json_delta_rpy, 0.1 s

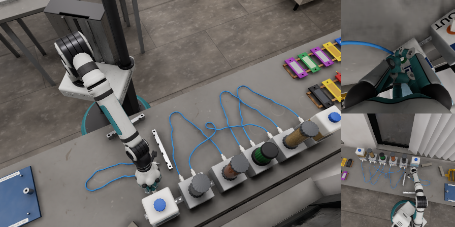R 534 477 54, 40 28 -87, 72 49 49, 25, tips 0 25 105, 8 -9 144, -16 -19 77, 4 -11 122, -10 -9 144. Base. Camera 654 578 1097, -43 -9 -90, -20 98 0

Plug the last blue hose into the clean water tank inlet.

{"arm": {"position": {"x": 4.5, "y": 3.7, "z": 1.2}, "grip": 0.20}}
